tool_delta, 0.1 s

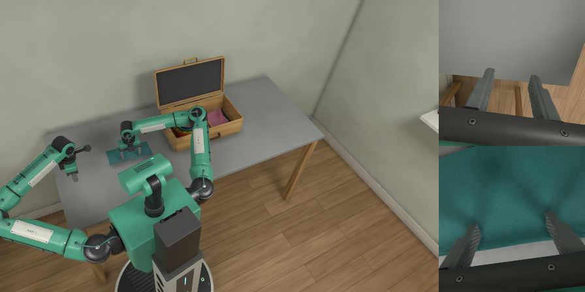R -345 1474 1191, 0 100 0, 91 0 43, 84. L -541 1312 915, 1 100 1, 42 0 -91, 44. Base. Camera 2293, 8 75 66, 99 -11 0

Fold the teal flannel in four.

R500500500 L500500500500500500500
